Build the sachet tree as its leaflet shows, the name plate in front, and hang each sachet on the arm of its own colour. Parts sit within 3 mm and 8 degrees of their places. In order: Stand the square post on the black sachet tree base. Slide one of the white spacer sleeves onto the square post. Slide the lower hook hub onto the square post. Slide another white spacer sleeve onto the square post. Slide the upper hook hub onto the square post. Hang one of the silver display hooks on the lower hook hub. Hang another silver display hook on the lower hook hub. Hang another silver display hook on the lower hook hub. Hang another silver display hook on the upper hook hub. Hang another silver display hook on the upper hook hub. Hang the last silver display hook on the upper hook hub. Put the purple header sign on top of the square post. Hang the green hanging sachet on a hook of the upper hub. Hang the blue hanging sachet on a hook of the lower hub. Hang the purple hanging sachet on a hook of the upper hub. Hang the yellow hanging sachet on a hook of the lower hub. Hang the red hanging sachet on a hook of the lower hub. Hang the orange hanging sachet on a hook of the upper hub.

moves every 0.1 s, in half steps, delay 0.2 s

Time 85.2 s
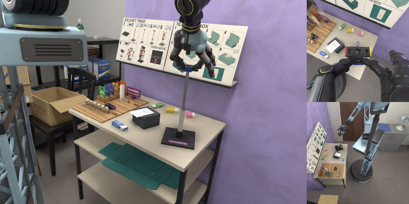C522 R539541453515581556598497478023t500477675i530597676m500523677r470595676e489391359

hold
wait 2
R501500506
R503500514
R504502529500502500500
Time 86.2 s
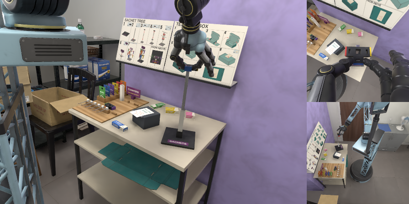C522 R539541458516581556597497477023t500477675i530597676m500523677r470595676e492392361

R502512516
R499514504
R498514499
R501514498
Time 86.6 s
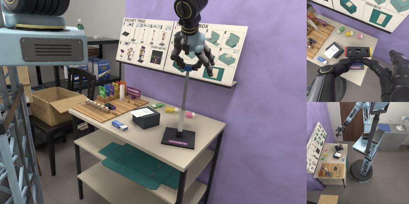C522 R541543464517581556597497476023t500477675i530597676m500523677r470595676e496396361

R500512500
R500508500
R500504500
R500502500
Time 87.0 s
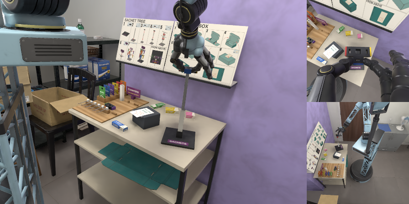C522 R541546464517581556597497475023t500477675i530597676m500523677r470595676e499399359

hold
hold
R500508500
R500518500
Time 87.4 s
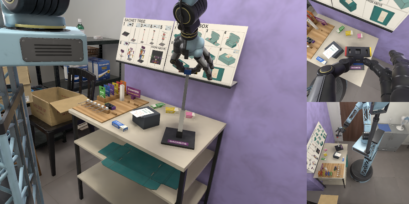C522 R541546464517581556597497475023t500477675i530597676m500523677r470595676e500400359

R500538500
R500554500
R498568499
R500570500e551592459
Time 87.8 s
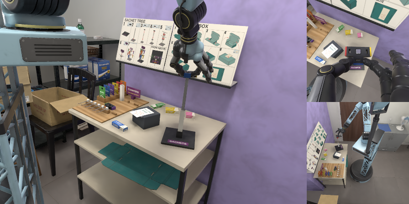C522 R541552464517581556597497476023t500477675i530597676m500523677r470595676e503404357

R500570500e547594462
R499570502
R500570500
R500570500
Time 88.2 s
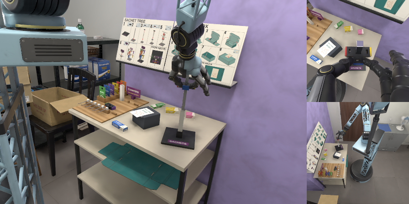C522 R541566464517581556597497476023t500477675i530597676m500523677r470595676e513422349

R498570499
R497568501
R500564500
R500558500
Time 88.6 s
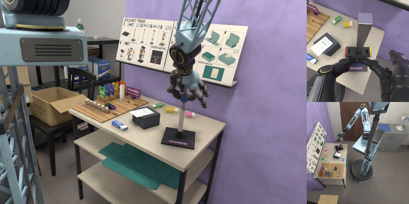C522 R540580464517581556597497476023t500477675i530597676m500523677r470595676e521440344

R500542500
R500526500
R500512500e502522494
R498506499
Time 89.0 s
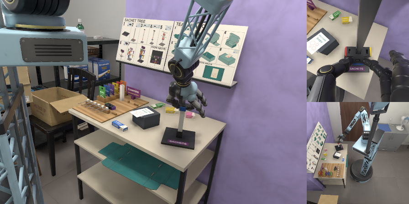C522 R541591464517581557597497476023t500477675i530597676m500523677r470595676e525453342

hold
hold
hold
Rt500516494i500499500m500474489
R500500500t500505498i500499500m500491497
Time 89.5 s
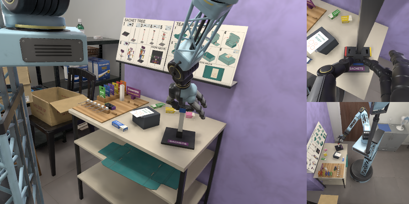C522 R540592464517581556597497476023t500477675i530597676m500523677r470595676e525456341

Rt500499500i500501500m500500501
Ri500501500m500501500
Rt500499500
Rm500500499
Rt500497500m500502500
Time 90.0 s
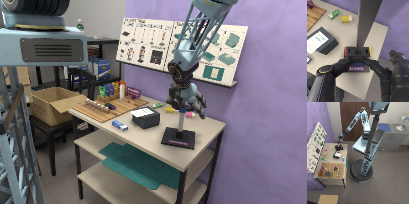C522 R541592464517581556597497476027t500475675i530597676m500525678r470595676e525456341

R498496499t500493500i500509495m500506500r500510495
R499490494t500491500i500515491m500506500r500519489
R498484489t500494500i500516490m500504500r500520488
R495476482i500515490m500501500r500519487
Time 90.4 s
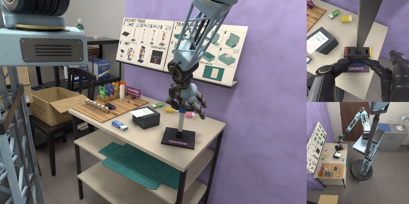C522 R540592464517581556597497476032t500472675i530598675m500528678r470596675e525456341

R493466478i500514489r500513491
R492448476r500509493
R491428477502502501500i500506494
R494406484502504501500i500504497
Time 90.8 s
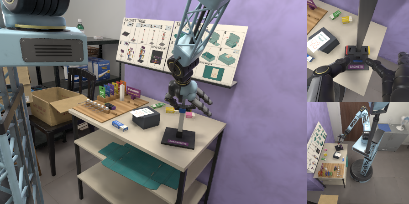C522 R540587461517581556597496475041t500466675i530618663m500531678r470620661e522450339

R496390492503506499500r500501499
R500378507503508499500
R502376518504510501500e433386521
R503380538506512499500e442402529
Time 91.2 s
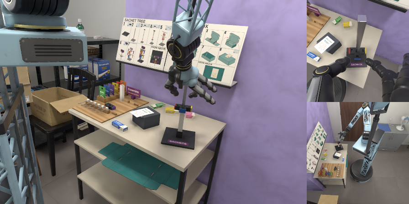C522 R538569457519580557596497473041t500466675i530625657m500531678r470624657e512430339

R502388559507514497500e458422534
R494414588507514497500e495464540
R485442613507516497500e538512537
R475480625506514499500e580566539
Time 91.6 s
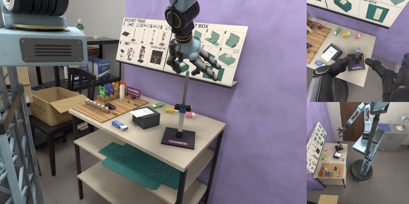C522 R539545464525578557593497464041t500466675i530625657m500531678r470624657e501409346

R463506624506512499500e604596550
R452530619506510499500e613614565
R445540612505510496500
R439548606505508496500
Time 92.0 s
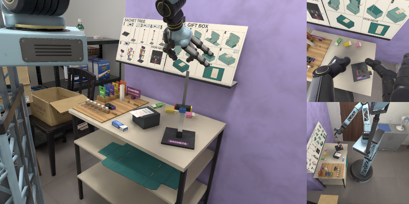C522 R534539487531576557589497455041t500466675i530625657m500531678r470624657e513417355

R435552601504508498500e587608618
R431556596503506499500e573606628
R427558591501506498500e559600638
R424560589502506497500e545598645
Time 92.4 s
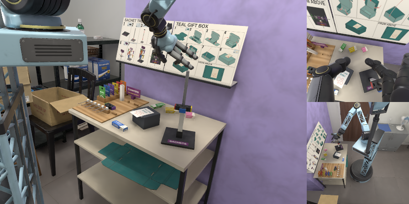C522 R523548509535574557586498450041t500466675i530625657m500531678r470624657e532438375

R420562588e531596648
R417562589501504498500e518594654
R415564585501506498500e505594655
R411564583503506499500e492588653
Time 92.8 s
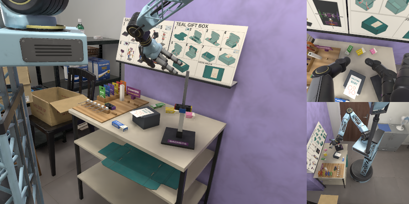C522 R508560527538573557585497447041t500466675i530625657m500531678r470624657e542457403

R409564579503504499500e480586645
R410560577501504498500e467584644
R406562577501504498500e457586640
R404560575501504498500e446582635
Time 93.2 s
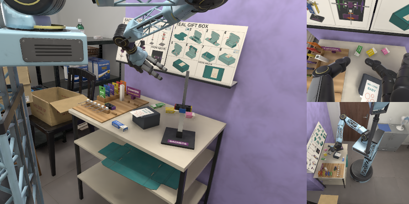C522 R491572544540572556583498444041t500466675i530625657m500531678r470624657e541475434

R403558573501504498500e439574628
R403562570e434574617
R402560572503502499500
R405554567503504499500
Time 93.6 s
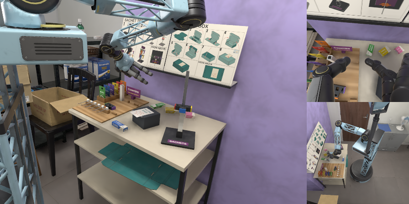C522 R472584559543572555581497441041t500466675i530625657m500531678r470624657e531491461

R408550559
R427540545
R454526529e461532537
R479510513
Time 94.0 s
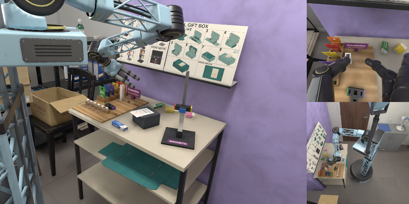C522 R453596572544571555579497439041t500466675i530625657m500531678r470624657e516504482

hold
R498500499
hold
hold
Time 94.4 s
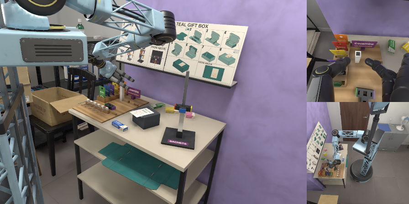C522 R446599577544571555579497439041t500466675i530625657m500531678r470624657e510508487

hold
hold
R502502501t500503500m500497500
R505504503t500504500m500496500
R509510508501502498500
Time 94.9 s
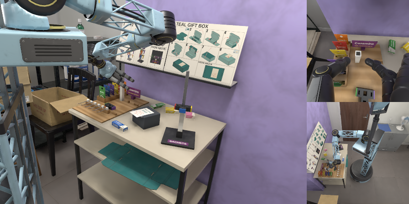C522 R446600576544571555580498439041t500466675i530625657m500531678r470624657e510508487

R513516513t500505499i500499501m500492498r500498501
R512520515t500500501i500500499m500500501r500501500
R513518516t500502500i500499500m500497500r500501500
R513518516t500500501i500501499m500502501
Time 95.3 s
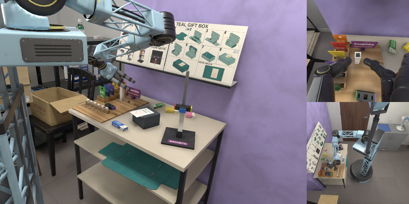C522 R448602578545570555579497439031t500471675i530625657m500525677r470623658e510509487

R513518516i500505496
R512518515i500505496
R511516512r500501499
R507512507m500501500
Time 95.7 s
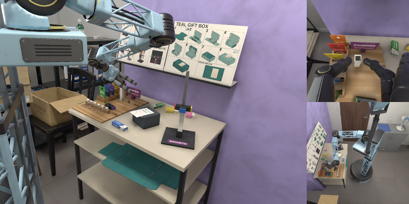C522 R451606582545570555579497439032t500471676i530624658m500526678r470624658e509511487

R503506502
R502502501
hold
hold
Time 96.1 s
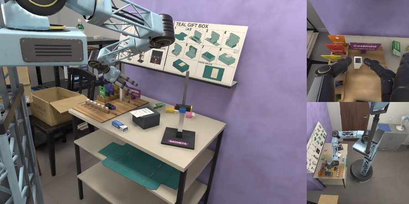C522 R452608583545570555579497439032t500471676i530624658m500527678r470623658e509512487

hold
Rt500504500i500501499m500497500
Rt500506500m500495500
hold
Rt500505500m500495500
Rt500505500m500495500
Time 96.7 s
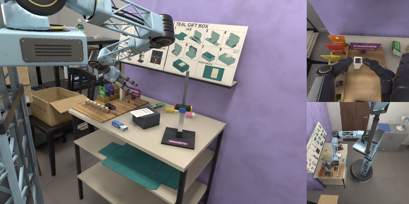C522 R452608583545570555579497439026t500474676i530623659m500524678r470623658e509512487

Rt500505500m500495500
Rt500501500m500499500
Rt500508497i500500499m500487495r500499500
Rt500516493i500497503m500475489r500496503
Rt500522489i500493506m500466483r500493506
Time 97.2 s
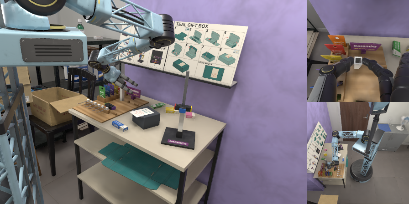C522 R452608583545570555579497439019t500478676i530623659m500521679r470623658e509512487

R500498500i500492506m500468484r500493505
Rt500522490i500492506m500467483r500494504
R500494500t500521491i500493505r500495503
R498488499i500493504r500492505
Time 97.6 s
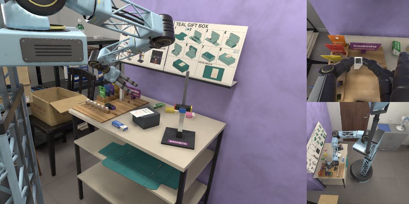C522 R452608583545570555579497439015t500481675i530616664m500519677r470614666e509512487

R500476500i500494504r500492505
R500468500i500495503r500492505
R507460493i500494503r500494503e514480490
R519456479500498500500i500496502e529474474
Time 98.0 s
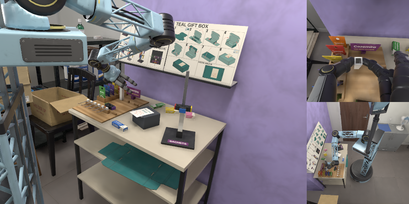C522 R452606583545570555579497439015t500481675i530607671m500519677r470606671e509510487

R537450462500496500500i500496502r500497501e546462456
R550442450500492500500i500496502r500497501e560448439
R563434438500492500500r500496502
R571428430500492500500
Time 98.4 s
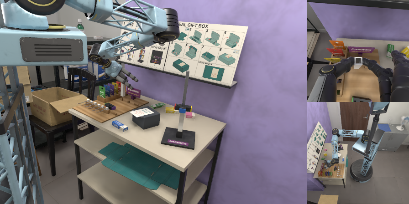C522 R455597580544570556580497440015t500481675i530602673m500519677r470600674e515505483

R576426426500490500500i500497501r500497501
R578424422500490500500
R580424423500490500500e560420374
R581426422499490502500i500498501e553420362
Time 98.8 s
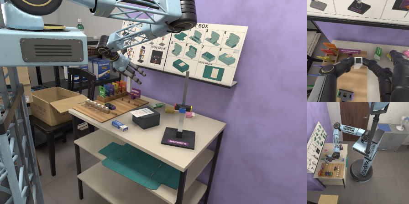C522 R469584567541570559583497445015t500481675i530598675m500519677r470596676e528490465

R581428422499488502500e544414354
R581426422500488500500e531406352
R579430421500490500500e518410351
R578432422500490500500e507410349
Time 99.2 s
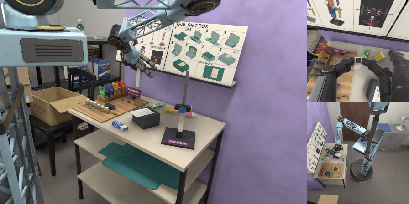C522 R485569551536570561587498451015t500481675i530595676m500519677r470594676e539474439

R578434422500490500500e495408345
R578436422500490500500e481406352
R577438421500490500500e467406351
R576438418500488500500e452404355
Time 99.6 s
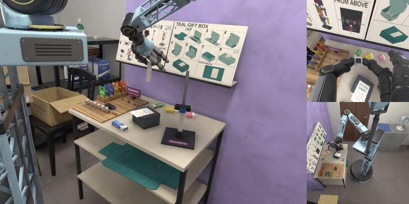C522 R500555535532570564591497458015t500481675i530594677m500519677r470594676e541455409

R575440416499488502500e439402361
R575440413500490500500e426396374
R574442410500490500500e411390388
R571444408500490500500e402390406
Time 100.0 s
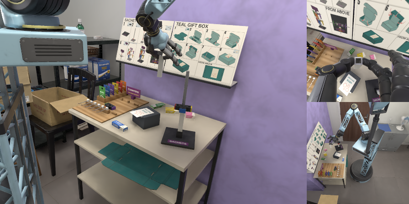C522 R515543519527570566594497465015t500481675i530594677m500519677r470594676e533436380

R570444410502492501500
R564448411502494501500
R560450413500494500500
R554452411500494500500
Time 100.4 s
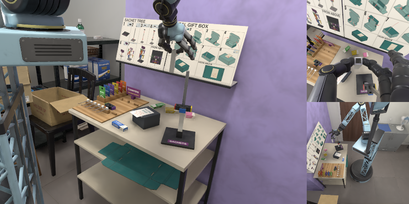C522 R529531501523570567596497471015t500481675i530594677m500519677r470595676e514415360

R549456415500494500500
R540466433
R525478459e453456517
R511492483e477476516
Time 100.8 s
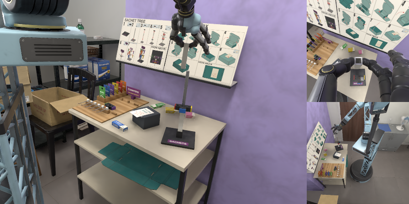C522 R540522483520570568597497475015t500481675i530594677m500519677r470595676e494396355

R503498495e491490511
R501500498e499500502
hold
hold
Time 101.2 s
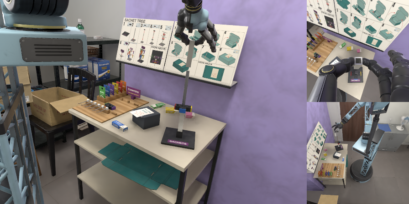C522 R543519477519570568597497475015t500481675i530594677m500519677r470595676e487391358

hold
hold
R499500494
R495502489498500499500
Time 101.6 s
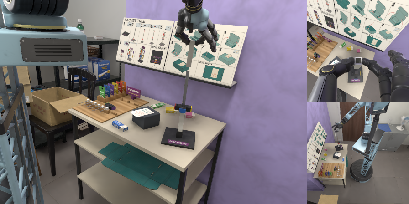C522 R544519477519570568597497475015t500481675i530594677m500519677r470595676e487391357

R493504478498500496500
R491506470498502496500
R493510474
R494512487
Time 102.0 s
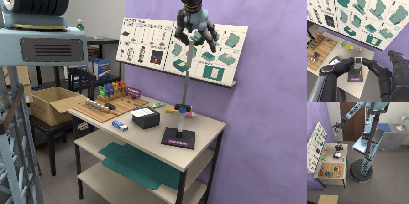C522 R543519475520571568597496475015t500481675i530594677m500519677r470595676e486390356

R498516499
R502516501498500499500
R500514500
R500512500
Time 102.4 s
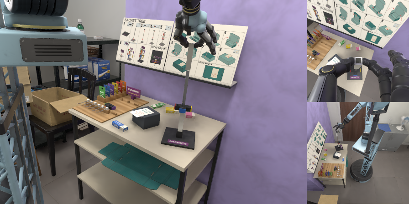C522 R542522472521571567597495474015t500481675i530594677m500519677r470595676e487393351

R500508500
R501504498
hold
hold
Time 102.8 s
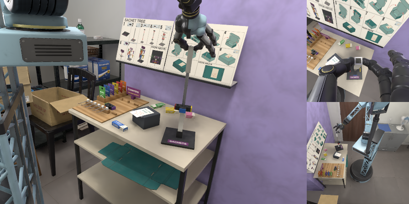C522 R542524472522571567597495474015t500481675i530594677m500519677r470595676e489396350

hold
R499508502
R499520502
R500542500
R501560498
